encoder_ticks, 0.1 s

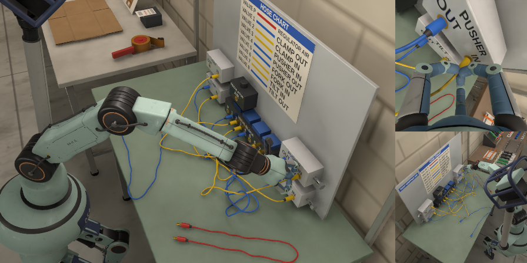R joints 10 37 70 49 29 -4, 751 -53 158, 70 23 -68, 59 -72 36, 2, tips 0 -11 133, 3 2 129, -10 5 134. Torso joints 221. Base. Camera 447 -811 1105, 1 72 -70, 100 -2 0
2167,2464,2843,2608,2378,2004,2,0,-11,133,3,2,129,-10,5,134,221,0,0,2048

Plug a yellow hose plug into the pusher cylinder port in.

2161,2480,2812,2590,2379,2030,0,0,0,127,-3,-1,125,5,-4,123,221,0,0,2048
